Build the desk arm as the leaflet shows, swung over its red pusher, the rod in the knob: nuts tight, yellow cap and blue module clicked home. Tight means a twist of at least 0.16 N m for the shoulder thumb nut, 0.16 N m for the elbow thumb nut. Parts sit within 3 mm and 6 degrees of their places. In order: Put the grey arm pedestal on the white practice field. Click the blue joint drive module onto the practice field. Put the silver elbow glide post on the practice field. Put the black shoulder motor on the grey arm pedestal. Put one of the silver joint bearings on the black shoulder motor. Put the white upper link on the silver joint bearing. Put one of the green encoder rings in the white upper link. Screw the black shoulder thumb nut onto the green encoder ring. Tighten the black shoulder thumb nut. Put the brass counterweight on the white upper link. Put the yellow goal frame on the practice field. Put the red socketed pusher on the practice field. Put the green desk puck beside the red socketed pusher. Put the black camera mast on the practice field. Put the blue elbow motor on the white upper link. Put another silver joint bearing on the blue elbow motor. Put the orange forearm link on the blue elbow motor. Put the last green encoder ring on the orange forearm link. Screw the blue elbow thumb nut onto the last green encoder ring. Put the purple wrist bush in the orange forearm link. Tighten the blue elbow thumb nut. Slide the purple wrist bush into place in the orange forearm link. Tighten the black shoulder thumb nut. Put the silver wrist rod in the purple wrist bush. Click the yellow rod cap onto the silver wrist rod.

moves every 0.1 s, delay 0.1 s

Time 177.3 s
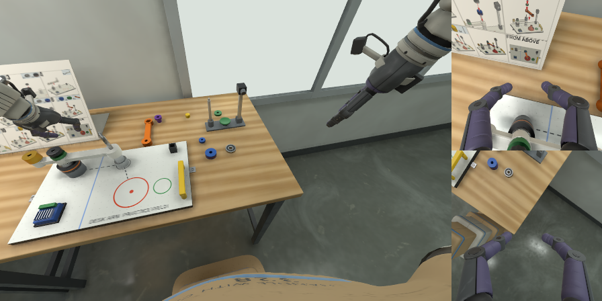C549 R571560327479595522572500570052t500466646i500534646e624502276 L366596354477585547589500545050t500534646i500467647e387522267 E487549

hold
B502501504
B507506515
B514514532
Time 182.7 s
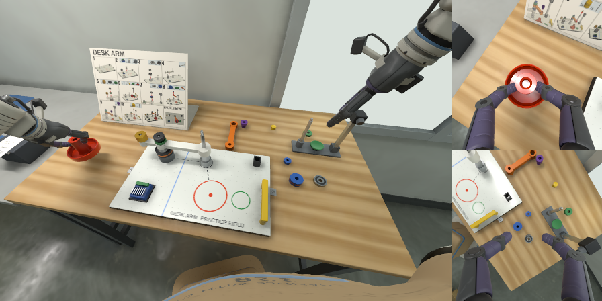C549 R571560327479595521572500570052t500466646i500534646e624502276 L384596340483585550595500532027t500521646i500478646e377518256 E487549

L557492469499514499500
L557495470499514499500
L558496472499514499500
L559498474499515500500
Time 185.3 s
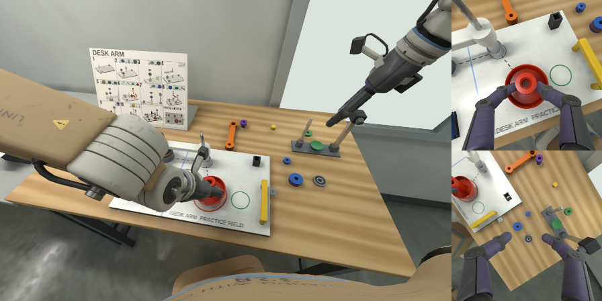C549 R570560327479595522572500570052t500466646i500534646e623501276 L490604305524585546589500454027t500521646i500478646e429514282 E487549

L498508497
L499505498
hold
L499500498
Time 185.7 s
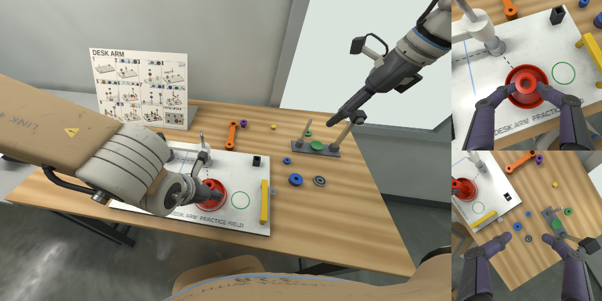C549 R570560327479595521572500570052t500466646i500534646e623501276 L489607304524585546589500454027t500521646i500478646e429517283 E487549

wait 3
Lt500492497i500513496
Lt500499500i500501500
Lt500502500i500498500
Lt500504500i500496500
L500499499t500511500i500490500
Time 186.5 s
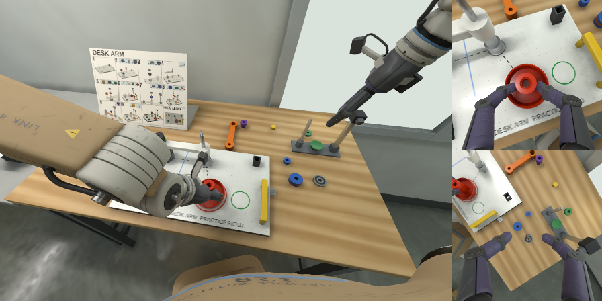C549 R570560327479595522572500570052t500466646i500534646e623501276 L489607304524585546589500454030t500523646i500476647e429517283 E487549

Lt500511500i500489500
Lt500507500i500493500
Li500498500
hold
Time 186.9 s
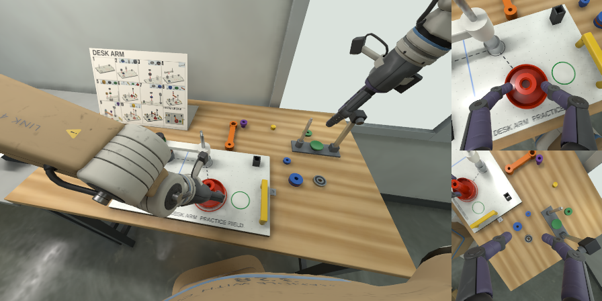C549 R570560327479595522572500570052t500466646i500534646e623501276 L490607304524585546589500454050t500533646i500467647e429517283 E487549

hold
R497498502500504501500t500495500i500505500 L499491499
R493497507501510502500 L499478499
R489496513502518503500 L493464498
R486496519502525505500 L482454496498500501500
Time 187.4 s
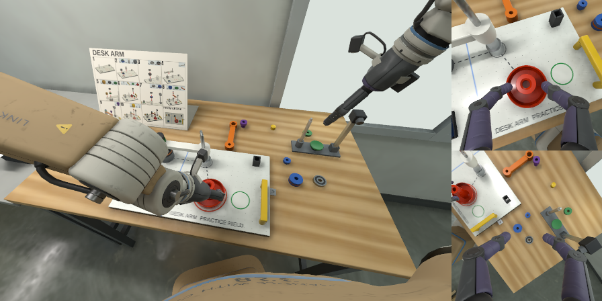C549 R569560329479595523576501565058t500462646i500537646e622501277 L489603304524585546589500454050t500534646i500467647e428514282 E487549

R483496522502530507500 L468451494497500502500
R484497522502531508500 L455454492496500502500
R485497521502531509500 L445460490496500502500
R487498519502530509500e487495510 L441467489495500502500e441486460
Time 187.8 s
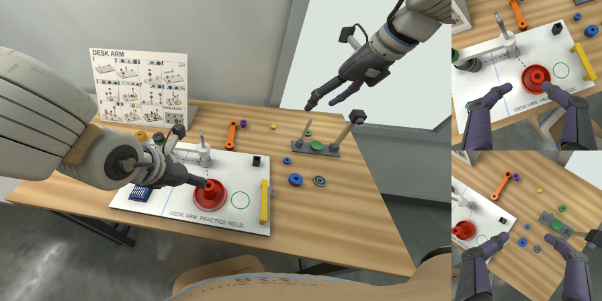C549 R563559338482593533595508530061t500461646i500539646e617498282 L477584303523587544589500454050t500534646i500467647e413501273 E487549

R489499519502530510500e487496509 L437471488495500503500
R490499519502530511500 L435474488494500503500
R491500518502529512500 L434477487494500503500
R491501518502528512500 L434480488494500503500
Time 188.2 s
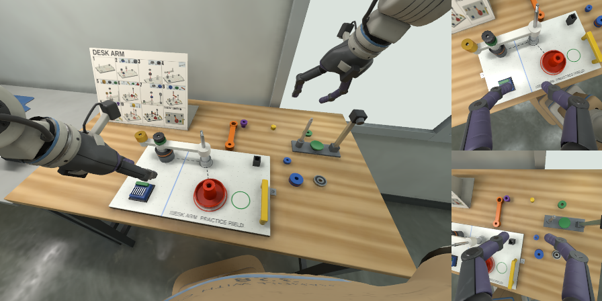C549 R559558347486590541597521487061t500461646i500539646e612497286 L452572299520590538589500454050t500534646i500467647e388497255 E487549

R493502517501529512500 L434483488495500503500e468509455
R494502517500529513500 L434484488495499503500e478502454
R496504516500529514500 L434485487495499503500e485501458
R498506516499529515500 L434486487495500503500e490501465
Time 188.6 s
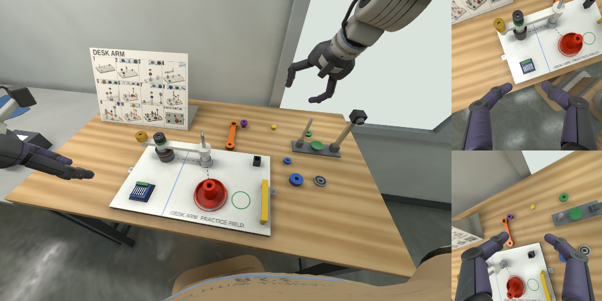C549 R556560356489587548574539446061t500461646i500539646e607498292 L421564294517594531589499454050t500534646i500467647e372501230 E487549

R500507516499530516500 L441488489496500503500e493502475
R502508514499530516500 L454491491e496502486
R504510512498531516500 L470495494
R506510510497531517500 L487498496499500502500
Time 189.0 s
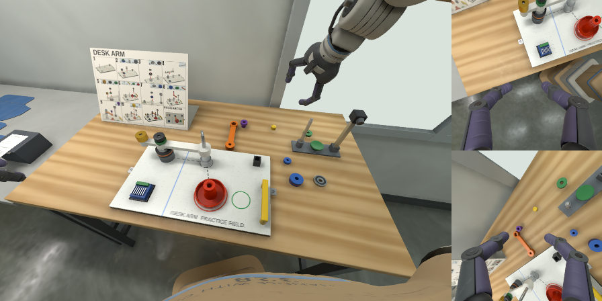C549 R556564363491586551534550421061t500461646i500539646e605501296 L399560290515595527589499454050t500534646i500467647e369504222 E487549

R508511509497532517500 L497499498
R510512507497531517500
R511512505497530516500
R512512503496530516500
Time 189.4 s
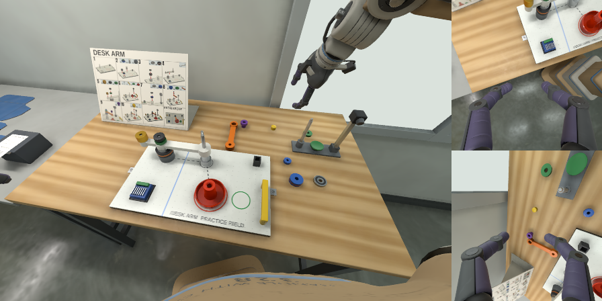C549 R559569367493586550489550414061t500461646i500539646e605505297 L397560290514595527588500453050t500534646i500467647e369503222 E487549

R512512501496529515500e502508503
R512512500496529515500e502507502
R512513500495529514500
R513513499494528513500
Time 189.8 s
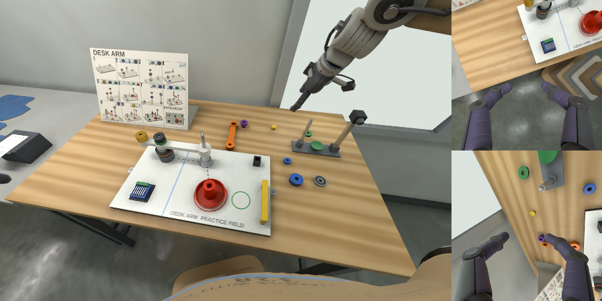C549 R564574368495587548444537426061t500461646i500539646e607509298 L397560290514595526589500453050t500534646i500467647e369503222 E487549

R513512498494527513500
R514512497494527512500e502505501
R514512496494527511500e500500500
R514511496494527510500
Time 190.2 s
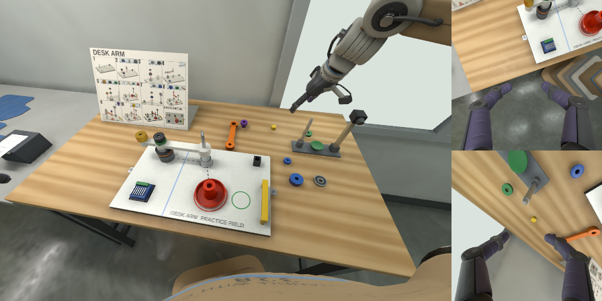C549 R570581367496591541411516457061t500461646i500539646e608512299 L397560290514595526589500453050t500534646i500467647e369503222 E487549

R514511496493528510500
R515512495492528510500
R515513494492529510500e497503503
R516513494492531509500e496501503
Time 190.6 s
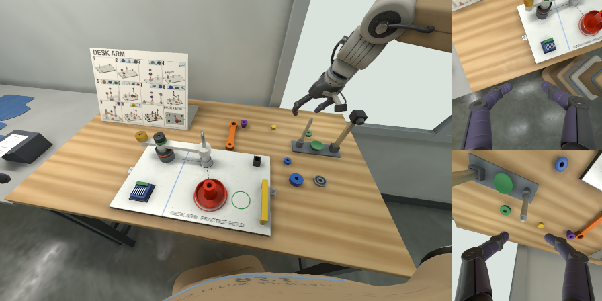C549 R575586366498594534400501490061t500461646i500539646e609514300 L397560290514595526589500453050t500534646i500467647e369503222 E487549

R516512494491531508500
R516514493491531507500
R516515492490532506500e493506506
R517515491490534505500e491505507
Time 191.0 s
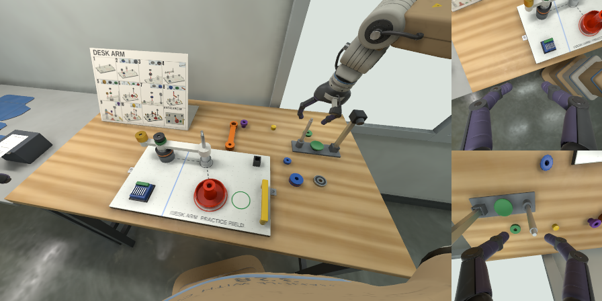C549 R582593363499598521409490541061t500461646i500539646e607516301 L397560290514595526589500453050t500534646i500467647e369503222 E487549

R518515491490534504500e490507508
R518517489490533503500e491510508
R516517489491529502500e490508508
R513514490492522501500e490506507
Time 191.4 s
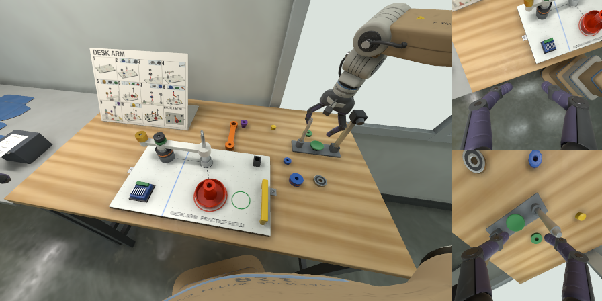C549 R589599359500600508436493577061t500461646i500539646e605519303 L397560290514595526589500454050t500534646i500467647e369503222 E487549

R509509492495514500500
R503503495498506500500
hold
R500498499
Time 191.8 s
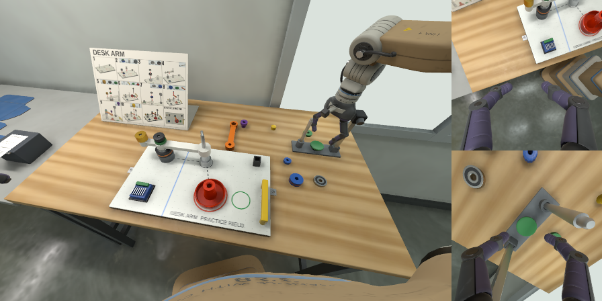C549 R593604356500600500455500589061t500461646i500539646e603521305 L397560290514595526589500453050t500534646i500467647e369503222 E487549

hold
hold
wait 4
R501499498
hold
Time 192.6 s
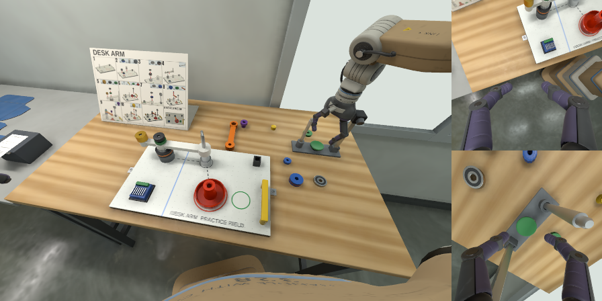C549 R593604356500600500455500589061t500461646i500539646e603521305 L397560290514595526589500453050t500534646i500467647e369503222 E487549

R501499498
hold
hold
R500508499
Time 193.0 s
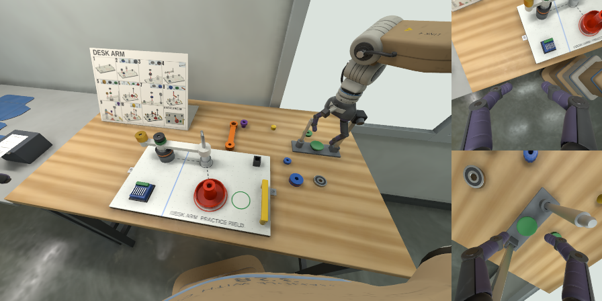C549 R593604356500600500455500589061t500461646i500539646e604521305 L397560290514595526589500453050t500534646i500467647e369503222 E487549

R500518499500500499500
R500524499
R500524500
R500519499
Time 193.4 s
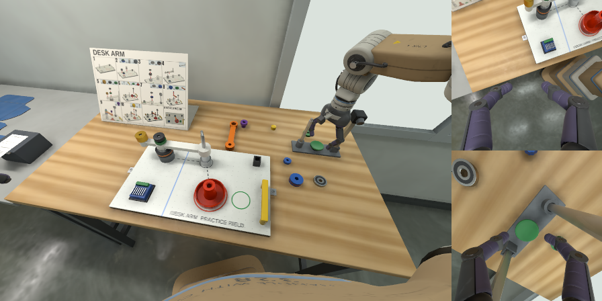C549 R593613356501600500455500589061t500461646i500539646e603526306 L397560290514595526589500453050t500534646i500467647e369503222 E487549

R500511499
R500505499
hold
hold
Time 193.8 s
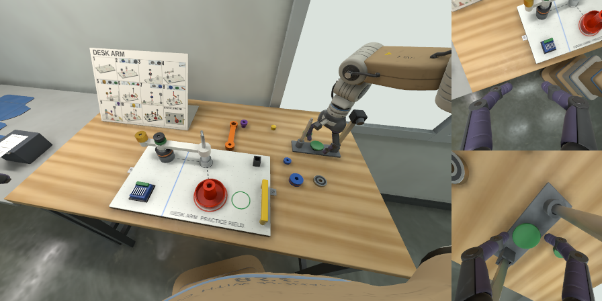C549 R593617356501600500455500589061t500461646i500539646e603528306 L397560290514595526589500453050t500534646i500467647e369503222 E487549

Rt500505500i500495500
hold
Rt500505500i500495500
Rt500505500i500495500
Rt500505500i500495500
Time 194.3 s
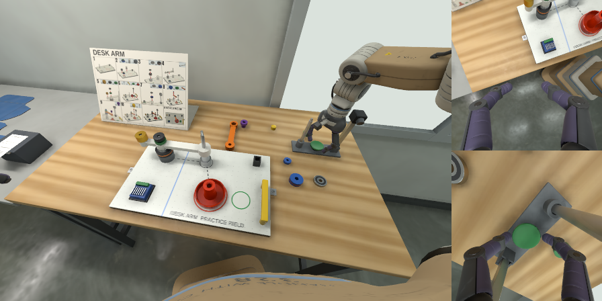C549 R593617356501600500455500589052t500466646i500534647e603528306 L397560290514595526589500453050t500534646i500467647e369503222 E487549

Rt500505500i500495500
Rt500501500i500499500
Rt500504499i500493499
Rt500508498i500487497
Rt500510497i500484496
hold
Rt500511497i500484496
Rt500511498
hold
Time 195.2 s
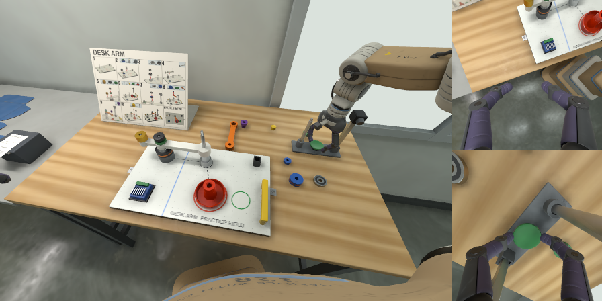C549 R593617356501600500455500589044t500470646i500531646e603528306 L397560290514595526589500453050t500534646i500467647e369503222 E487549

hold
R500491497
R500485494500497500500
R500485486502490500500
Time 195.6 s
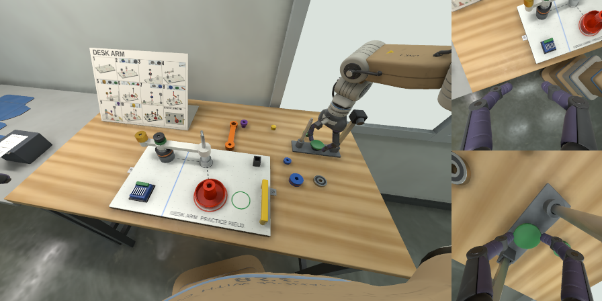C549 R593615356501600500455500589044t500470646i500531646e603527306 L397560290514595526589500453050t500534646i500467647e369503222 E487549

R499488478503482500500
R497488471503474500500
R494487469504469500500e525490479
R490487470504467500500
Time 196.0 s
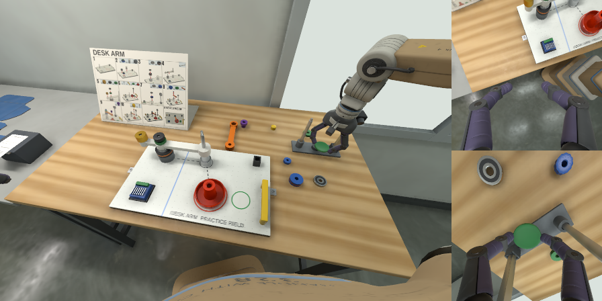C549 R592610347500600505430497572044t500470646i500531646e613523299 L397560290514595526589500453050t500534646i500467647e369503222 E487549

R487488471504466499500
R486488474504466498500
R486489477503466497500
R484489479503465497500
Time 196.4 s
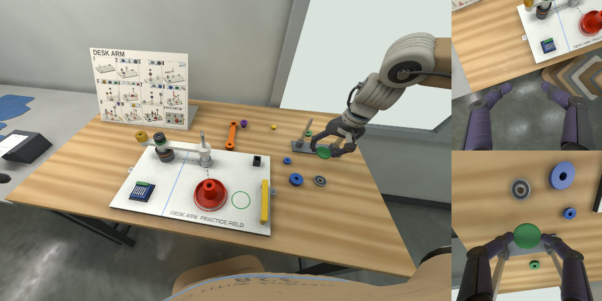C549 R586605336498599512405495529044t500470646i500531646e621521291 L397560290514595526589500453050t500534646i500467647e369503222 E487549

R483490480503467497500e501492496
R482490481503466496500
R483491482503467495500
R482491484503467495500
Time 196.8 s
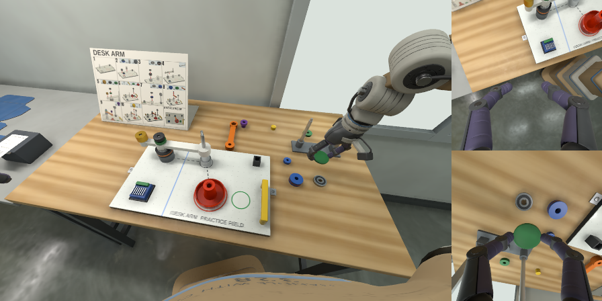C549 R578601328498599516404502474044t500470646i500531646e622517289 L397560290514595526589500453050t500534646i500467647e369503222 E487549

R482492485503468496500
R482492486502467495500
R481492485502466494500e490488506
R481493487502467494500e487487507
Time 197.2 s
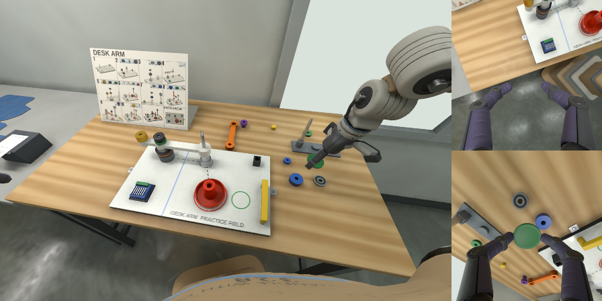C549 R571598323497598519423510437044t500470646i500531646e621515290 L397560290514595526589500453050t500534646i500467647e369503222 E487549

R481493487502467494500
R480493488501467494500
R481494488501467494500
R480495488501466494500
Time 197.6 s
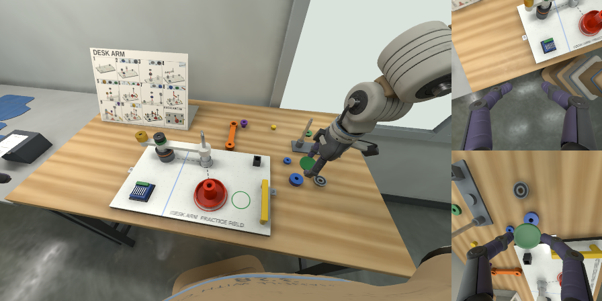C549 R563596318497598520463517409044t500470646i500531646e615510293 L397560290514595526589500453050t500534646i500467647e369503222 E487549

R481495489501467494500e482489508
R480495490501467494500e480488508
R480495490501466494500
R480496490500467494500
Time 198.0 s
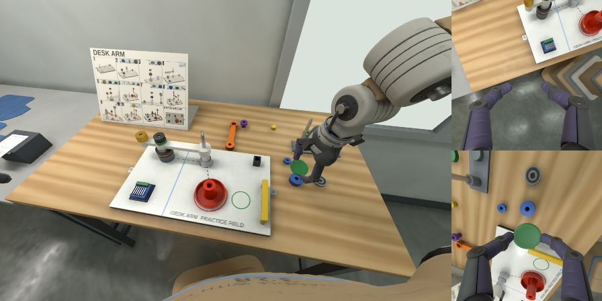C549 R553594313496598520519520404044t500470646i500531646e605505298 L397560290514595526589500453050t500534646i500467647e369503222 E487549

R479496490500467494500
R479497491500467494500
R478498491499466494500e475493507
R478499491499466494500
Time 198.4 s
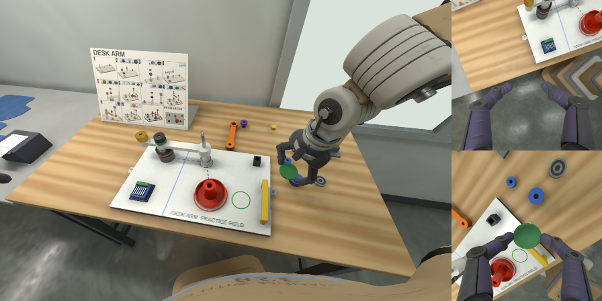C549 R545593310497598518559516421044t500470646i500531646e597503301 L397560290514595526589500454050t500534646i500467647e369503222 E487549

R478499491499467494500
R478500491499467495500 L501498499
R477501492498467495500
R477502492498467496500
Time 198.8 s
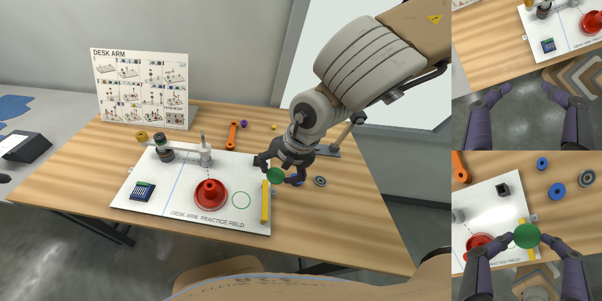C549 R535593307497599514590508458044t500470646i500531646e586501303 L397560290514595526589500454050t500534646i500467647e369503222 E487549

R476504492497466496500e473501504
R475507493497466496500e472502504
R476510493497467496500
R477515493497466497500
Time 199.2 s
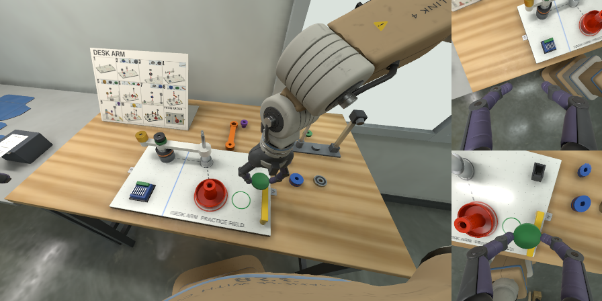C549 R525596304499600509600501505044t500470646i500531646e574501305 L397560290514595526589500454050t500534646i500467647e369503222 E487549

R478519494497466498500
R483524495496467499500
R487527496496468499500
R493525498497474499500
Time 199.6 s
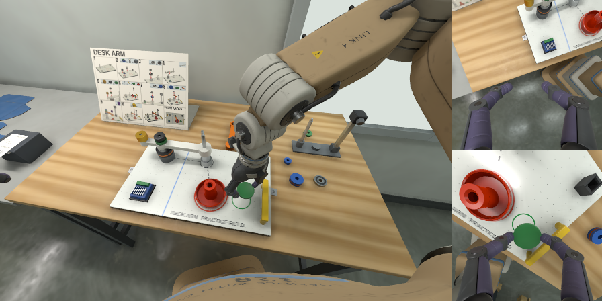C549 R516605302500600502586499552044t500470646i500531646e563507308 L397560290514595527589500454050t500534646i500467647e369503222 E487549

R497519499498481500500
R500511499499490500500
hold
hold
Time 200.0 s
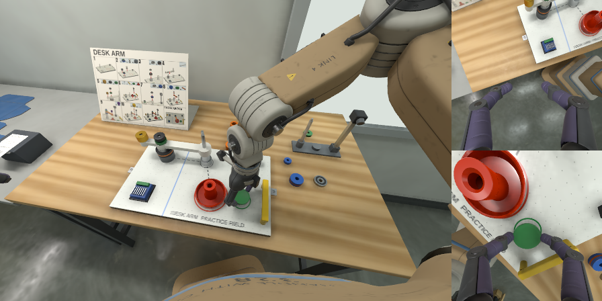C549 R514613302501600500571500570044t500470646i500531646e559513310 L397560290514595526589500453050t500534646i500467647e369503222 E487549

hold
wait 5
R502499500
hold
hold
